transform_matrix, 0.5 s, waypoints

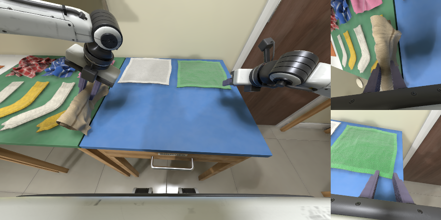R 561 -297 853, 70 -4 -71, -5 -100 0, 39. L 455 294 886, 3 61 -79, -5 -79 -61, 24. Base. Head 0 52. Camera 146 0 1181, 62 0 -78, 0 -100 0
right matrix: 0.709 -0.046 0.704 0.561 -0.029 -0.999 -0.035 -0.297 0.704 0.005 -0.710 0.853; gripper: 0.039
left matrix: 0.998 -0.052 0.026 0.455 -0.057 -0.788 0.613 0.294 -0.011 -0.613 -0.790 0.886; gripper: 0.024
base: 0.000 0.000 0.000
head: 0.001 0.901

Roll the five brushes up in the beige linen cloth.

left matrix: 0.998 -0.052 0.026 0.454 -0.057 -0.788 0.613 0.279 -0.011 -0.614 -0.790 0.875; gripper: 0.019
head: 0.004 0.901
